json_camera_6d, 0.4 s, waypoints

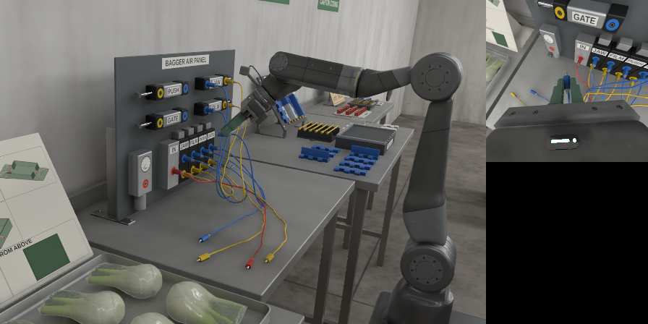R -46 -86 1287, -75 64 18, -1 -29 96, 12. Base. Camera 538, 6 -95 -29
{"arm": {"position": [-0.046, -0.086, 1.287], "rotation": [-0.665, -0.712, -0.226, -0.015, -0.290, 0.957], "gripper": 0.012}, "base": [0.000, 0.000, 0.000]}

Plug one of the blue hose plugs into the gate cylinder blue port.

{"arm": {"position": [-0.089, -0.133, 1.335], "rotation": [-0.634, -0.773, -0.034, 0.269, -0.262, 0.927], "gripper": 0.000}, "base": [0.000, 0.000, 0.000]}
